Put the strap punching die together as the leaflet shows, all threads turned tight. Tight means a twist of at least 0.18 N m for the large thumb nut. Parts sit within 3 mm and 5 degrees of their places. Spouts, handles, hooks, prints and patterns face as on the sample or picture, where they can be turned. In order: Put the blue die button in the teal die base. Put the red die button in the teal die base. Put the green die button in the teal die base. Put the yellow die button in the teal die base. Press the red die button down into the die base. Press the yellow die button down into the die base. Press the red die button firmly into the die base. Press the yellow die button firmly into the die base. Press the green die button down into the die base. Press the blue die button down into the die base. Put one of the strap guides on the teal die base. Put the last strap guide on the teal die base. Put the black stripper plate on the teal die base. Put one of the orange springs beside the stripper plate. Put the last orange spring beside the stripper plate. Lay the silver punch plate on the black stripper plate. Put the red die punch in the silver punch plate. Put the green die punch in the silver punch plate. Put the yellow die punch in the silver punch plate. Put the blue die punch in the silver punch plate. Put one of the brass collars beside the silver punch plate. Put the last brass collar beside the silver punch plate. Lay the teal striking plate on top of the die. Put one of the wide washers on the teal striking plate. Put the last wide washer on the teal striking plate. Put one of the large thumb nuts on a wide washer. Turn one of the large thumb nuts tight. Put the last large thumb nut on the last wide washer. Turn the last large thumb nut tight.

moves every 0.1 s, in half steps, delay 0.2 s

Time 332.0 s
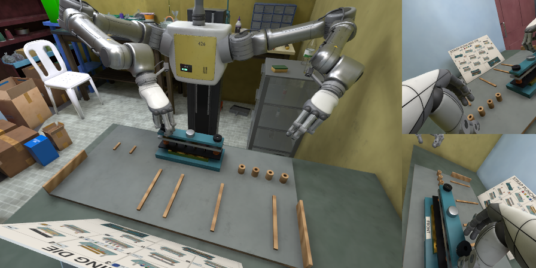C539 R472596380500600500555500416042t513520635i525577636m507577635r489543571e389526450 L575591369463593492549527583037t514476634i525423635m507423635r489457571e640531472

Rt501504500
R501498503t501505499
R511498505t501505499e511494496
R521498507t501506499
R526498506
R528498497t501508499
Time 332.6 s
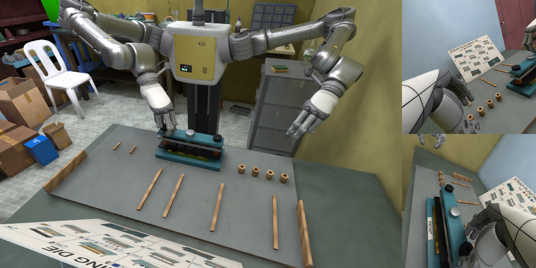C539 R473597381500600500555500417041t514520634i525577636m507577635r489543571e389525450 L575591369463593492550527583037t514476634i525423635m507423635r489457571e640531472

R524498487
R517498477t502509499
R506498472t502509499
R496498471t501507499
R486498474
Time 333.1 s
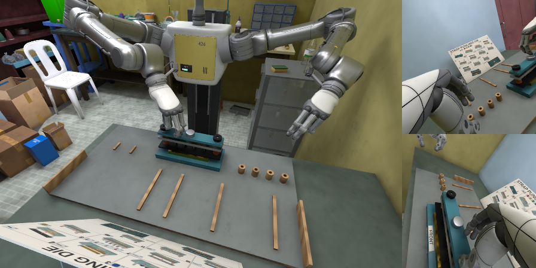C539 R480596378500600500555500417036t514526634i525577636m507577635r489543571e395525447 L576591369463593492549527583037t514476634i525423635m507423635r489457571e640531472

R479498479t500499500
R475498486t499496501
R474498494t499494501
R472498503t499493501
R471500511t499492501
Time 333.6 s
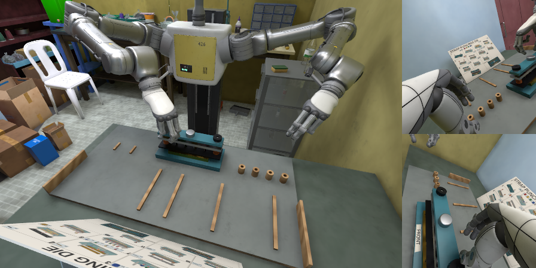C539 R476596372500600500555500417031t515531633i525577636m507577635r489543571e395529445 L575591369463593492549527583037t514476634i525423635m507423635r489457571e640531472

R473500520t498491501
R480500528
R492498532t499493501
R504498530e497486507
R512498526t500501500e505484503
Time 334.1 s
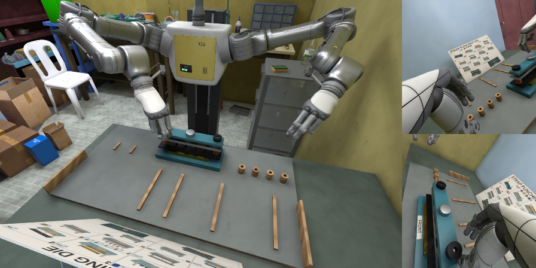C539 R469597375500600500555500417039t514522634i525577636m507577635r489543571e389529449 L575591369463593492550527583037t514476634i525423635m507423635r489457571e640531472

R516498523t501503500
R520498518t501505499
R523498513
R527498504t501506499
R527498495t501506499
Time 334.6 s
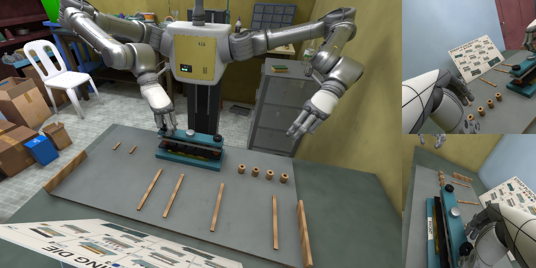C539 R473597381500600500555500417041t514520635i525577636m507577635r489543571e389525450 L575591369463593492549527583037t514476634i525423635m507423635r489457571e640531472

R524498487t501508499
R516498479
R506498472t502509499
R496498471t501505500
R484498473t500502500
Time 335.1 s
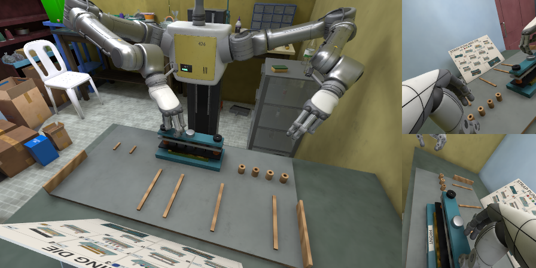C539 R480597378500600500555500417036t514525634i525577636m507577635r489543571e395525447 L575591369463593492549527583037t514476634i525423635m507423635r489457571e640531472

R479500479t500499501
R475500486t499497501
R472500494t499495501
R471498502t499494501
R471498511t499492501
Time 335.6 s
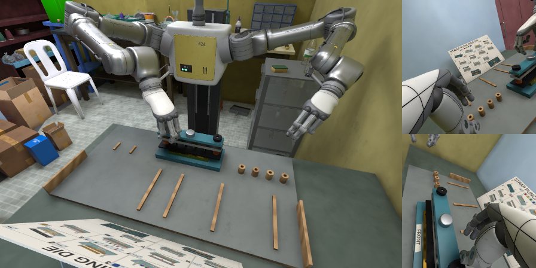C539 R476597372500600500555500417031t515531634i525577636m507577635r489543571e395529445 L575591369463593492549527583037t514476634i525423635m507423635r489457571e640531472

R473498520t499491501
R481500526t498491500
R492500532t499492500
R503498532e497486507
R510498527t500501500e503486504
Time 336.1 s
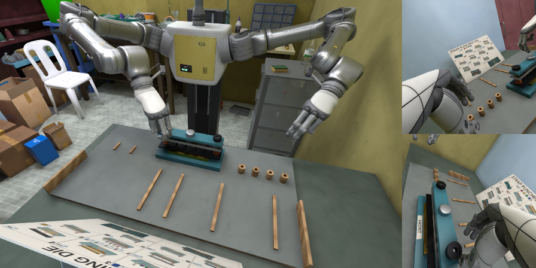C539 R469597375500600500555500417039t514522634i525577636m507577635r489543571e389529449 L575591369463593492550527583037t514476634i525423635m507423635r489457571e640531472

R515498520t501503500e507490499
R509498513t501504500
Rt501505500
Rt501506500
hold
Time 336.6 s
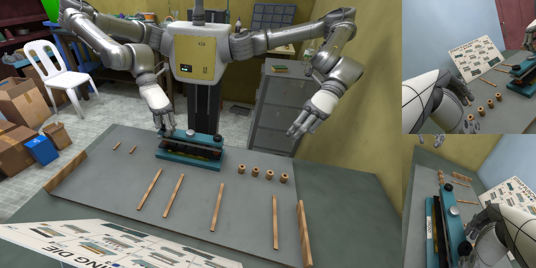C539 R472597380500600500555500417041t514521634i525577636m507577635r489543571e389526450 L575591369463593492549527583037t514476634i525423635m507423635r489457571e640531472

R503498504t501506499
R511498505
R521498507t501506499
R527498504t501507499
R529496496t501508499
R525496485t502509499
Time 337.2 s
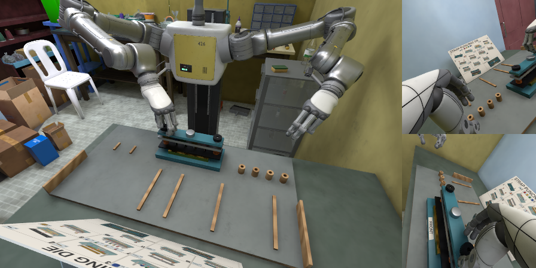C539 R474597381500600500555500417040t514521635i525577636m507577635r489543571e390525449 L575591369463593492549527583037t514476634i525423635m507423635r489457571e640531472

R517498477t502510499
R506500472
R496500471
R487498476t500501500
R481498480t499496500
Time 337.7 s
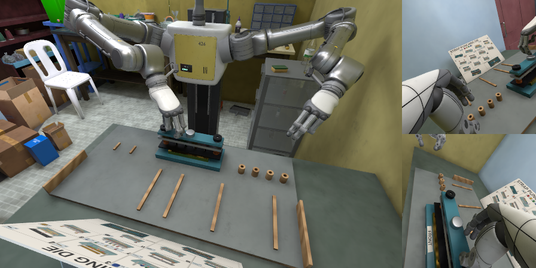C539 R480597377500600500555500417032t515529634i525577636m507577635r489543571e396526446 L576591369463593492549527583037t514476634i525423635m507423635r489457571e640531472

R475498486t499494501
R472498494t499493501
R470498504t499492501
R471500511t499492501
R475500521t499491501
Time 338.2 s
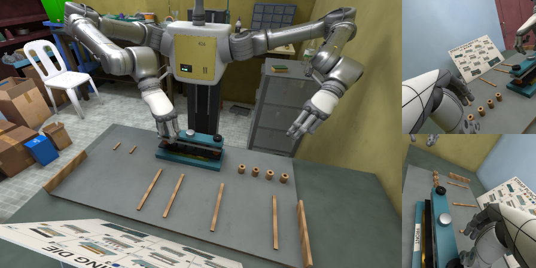C539 R475597371500600500555500417032t515529634i525577636m507577635r489543571e394530445 L575591369463593492549527583037t514476634i525423635m507423635r489457571e640531472

R482500529
R493498530t499495500e490488511
R502498529t500498500
R510498527t500503500
R514498522
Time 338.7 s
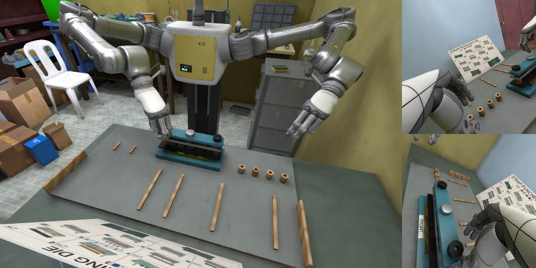C539 R469597376500600500555500417041t514521635i525577636m507577635r489543571e388528449 L575590369463593492549527583037t514476634i525423635m507423635r489457571e640531472

R509498513t501504500
Rt501505499
Rt501505499
Rt501506499
hold
R497496505t501506499
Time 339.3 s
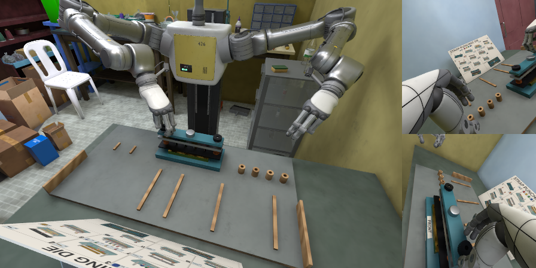C539 R472597380500600500555500417040t514521634i525577636m507577635r489543571e389526450 L575591369463593492549527583037t514476634i525423635m507423635r489457571e640531472

R493496510t501507499
R490496511
R491496509t501505499
hold
R497498505t500498500
Rt499496501
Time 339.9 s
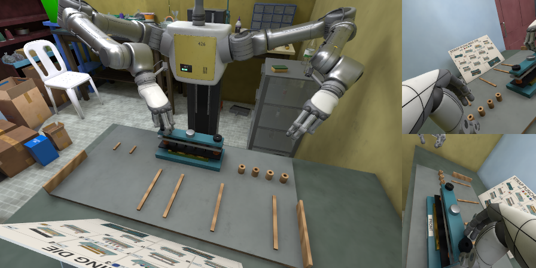C539 R470597382500600500555500417034t515527633i525577636m507577635r489543571e387525451 L575591369463593492549527583037t514476634i525423635m507423635r489457571e640531472

hold
Rt500499501i500497500m500498500
Rt501504500i500494500m500495500
Rt501505500
Rt501505500i500494500m500495500
Rt501504500i500494500m500495500
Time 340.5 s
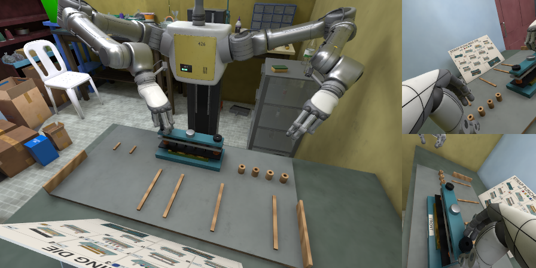C539 R470597382500600500555500417033t514526634i525574636m507575635r489543571e387525451 L575591369463593492549527583037t514476634i525423635m507423635r489457571e640531472

Rt501504500i500499500m500495500
Rt500499500m500495500
Rt500502500i500495499m500499500
Rt501508498i499492498m500497498r500500498
Rt501513497i499491498m500496498r500500497
Rt501512497m500495498r500500497
Rt501512497i499492498r500500497
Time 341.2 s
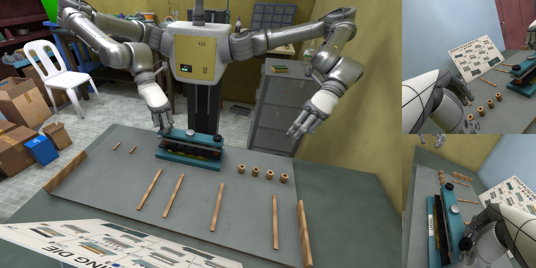C539 R470596382500600500555500417024t515529635i526570636m507569636r489543571e387525451 L575591369463593492549527583037t514476634i525423635m507423635r489457571e640531472

R498498504500506500500t501511497r500500497
R498498504500532500500t501511497i499491498r500500497
R500498504500562500500t501511497r500500497
R501498503500580500500t501512497m499494498r500501497
R501498503500586500500t501512497i498491497r500501497e591436485
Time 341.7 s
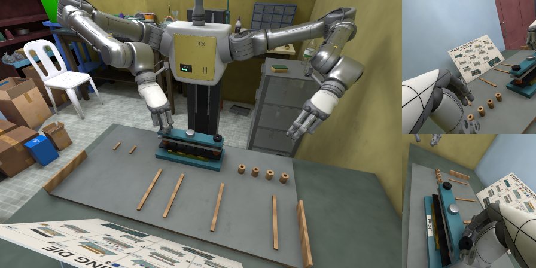C539 R470597382500600500547500412022t515531634i526569636m507569635r489544566e389522452 L575591369463593492549527583037t514476634i525423635m507423635r489457571e640531472

R501498503499592502500t501514496i498490497r500501497
R501498503499596502500t501516496m500493498r500501498
R501498503499600502500t501516495i498490497r500501498
R502498501501602503500t501517495r500501499
R502498501501604503500t502517495m500494497r500501499
